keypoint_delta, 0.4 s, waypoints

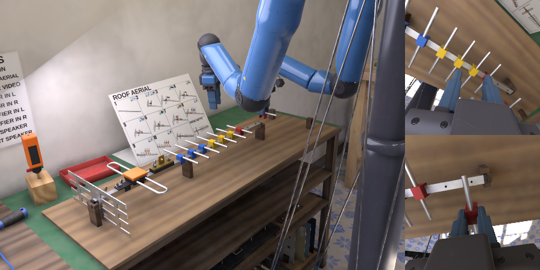R 222 508 1451, 1 100 0, 69 0 72, 19. L 28 439 1360, 7 99 10, 32 -11 94, 36. Base. Camera 666, -2 38 92, 100 4 0

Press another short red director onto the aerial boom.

R441526496512500514486500486 L409491436452500510507501506 B500500500
